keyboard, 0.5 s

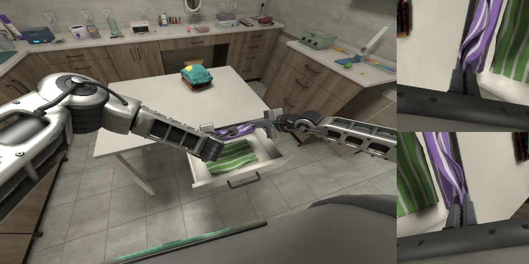R 254 452 398, -42 70 58, -20 -70 69, 3. L 42 452 335, 4 70 71, 21 69 -69, 3. Base. Head -12 52. Camera 1344, 0 79 62, 100 0 0

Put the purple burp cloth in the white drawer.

R> a8 f18 w25 k1 x3 L> a7 f19 w26 k1 x3
